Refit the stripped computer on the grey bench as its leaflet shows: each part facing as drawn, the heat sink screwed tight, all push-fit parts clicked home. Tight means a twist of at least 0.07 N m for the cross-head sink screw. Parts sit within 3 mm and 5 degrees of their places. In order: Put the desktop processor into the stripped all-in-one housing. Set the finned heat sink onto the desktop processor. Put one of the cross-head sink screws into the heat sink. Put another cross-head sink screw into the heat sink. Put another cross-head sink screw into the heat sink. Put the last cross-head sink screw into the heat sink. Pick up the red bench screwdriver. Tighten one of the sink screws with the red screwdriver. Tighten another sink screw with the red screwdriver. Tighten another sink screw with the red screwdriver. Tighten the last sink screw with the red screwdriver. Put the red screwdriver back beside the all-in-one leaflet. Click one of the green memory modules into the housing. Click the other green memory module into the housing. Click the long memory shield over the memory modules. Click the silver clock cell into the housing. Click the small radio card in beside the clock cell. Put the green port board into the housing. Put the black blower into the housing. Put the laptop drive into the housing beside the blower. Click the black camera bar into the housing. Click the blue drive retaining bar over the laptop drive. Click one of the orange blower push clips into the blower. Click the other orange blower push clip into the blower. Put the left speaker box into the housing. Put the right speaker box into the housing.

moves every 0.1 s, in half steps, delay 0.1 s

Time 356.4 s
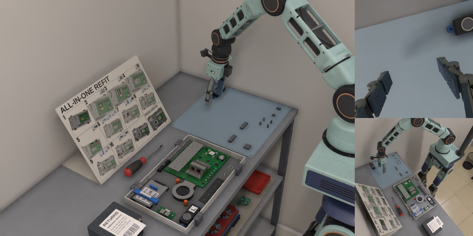C536 R526747624490599510555497584080e568623559

R523500606504500502500
R520502603504500502500
R518504599505500504500
R516510581
R510520553
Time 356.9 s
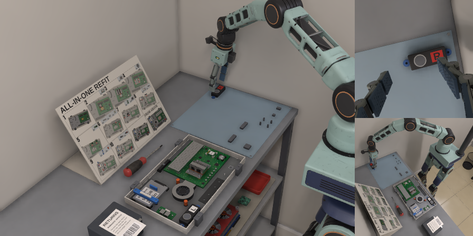C536 R531748651488599512555497584080e573640571

R502522526
R500512510
hold
hold
hold
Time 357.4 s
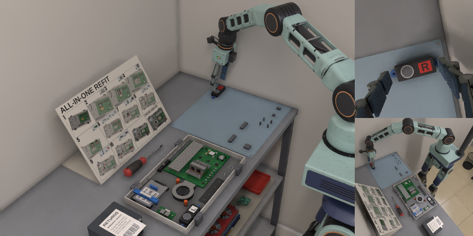C536 R532751654488598513555496584080e574645573

R500520500500500500503
R501536502
R501542502
R500532503
R501516502498500504500
